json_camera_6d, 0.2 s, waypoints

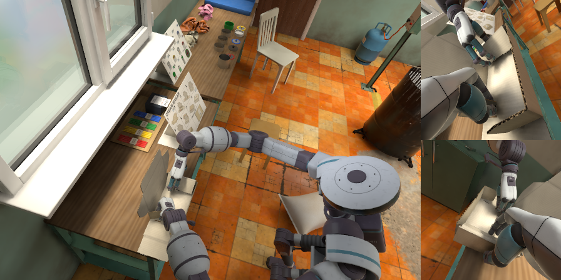R -173 224 1459, -13 62 77, -36 70 -62, 53, tips 21 30 153, 30 97 155, 6 110 155. L -244 376 1350, -43 59 68, 16 79 -59, 0, tips 21 -44 152, 26 -60 153, 6 -61 153. Base. Camera 1328, 13 -63 -77
{"right": {"position": [-0.173, 0.224, 1.459], "rotation": [0.925, 0.358, -0.127, -0.356, 0.697, -0.623], "gripper": 0.053, "thumb": [0.021, 0.030, 0.153], "index": [0.030, 0.097, 0.155], "middle": [0.006, 0.110, 0.155]}, "left": {"position": [-0.244, 0.376, 1.350], "rotation": [0.887, 0.152, 0.436, 0.157, 0.790, -0.593], "gripper": 0.000, "thumb": [0.021, -0.044, 0.152], "index": [0.026, -0.060, 0.153], "middle": [0.006, -0.061, 0.153]}, "base": [0.000, 0.000, 0.000]}

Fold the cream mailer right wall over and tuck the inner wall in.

{"right": {"position": [-0.178, 0.225, 1.468], "rotation": [0.922, 0.363, -0.135, -0.364, 0.696, -0.619], "gripper": 0.051, "thumb": [0.021, 0.031, 0.153], "index": [0.030, 0.096, 0.155], "middle": [0.005, 0.110, 0.155]}, "left": {"position": [-0.247, 0.387, 1.362], "rotation": [0.886, 0.154, 0.438, 0.161, 0.782, -0.602], "gripper": 0.000, "thumb": [0.025, -0.070, 0.141], "index": [0.028, -0.044, 0.146], "middle": [0.007, -0.054, 0.149]}, "base": [0.000, 0.000, 0.000]}
